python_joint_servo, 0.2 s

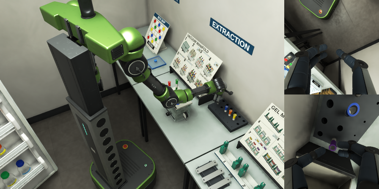R joints 23 23 67 30 -53 136, 662 -406 876, 12 2 -99, -98 -18 -12, 27, tips 0 -23 129, 12 21 130, -12 21 130. L joints 58 -16 128 -28 -95 -125, 202 481 946, 7 -12 -99, -50 86 -14, 22, tips 0 20 146, 12 -19 146, -12 -18 146. Torso joints 713. Base. Camera -482 -950 2148, 45 54 -71, 72 -69 -7
right.servo_j([0.397, 0.410, 1.167, 0.528, -0.920, 2.381])
right.gripper.move(0.027)
right.move_thumb(0.000, -0.023, 0.129)
right.move_index(0.012, 0.021, 0.130)
right.move_middle(-0.012, 0.021, 0.130)
left.servo_j([1.017, -0.273, 2.230, -0.489, -1.656, -2.178])
left.gripper.move(0.022)
left.move_thumb(0.000, 0.020, 0.146)
left.move_index(0.012, -0.019, 0.146)
left.move_middle(-0.012, -0.018, 0.146)
torso.move(0.713)
base.move(0.000, 0.000, 0.000)

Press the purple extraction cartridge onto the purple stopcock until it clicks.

right.servo_j([0.397, 0.408, 1.160, 0.532, -0.911, 2.375])
right.move_thumb(0.000, -0.022, 0.129)
left.move_middle(-0.012, -0.019, 0.146)
